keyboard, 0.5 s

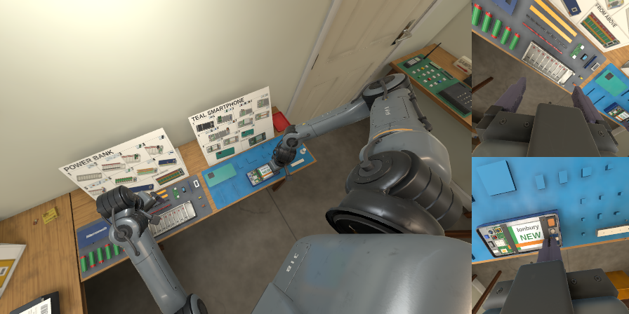R 204 851 305, 0 100 0, 89 0 45, 3. L -318 680 79, 0 100 0, 62 0 79, 94. Base. Head -52 66. Camera 902, 0 91 41, 100 0 0

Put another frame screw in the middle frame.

R> a3 f4 s2 z2
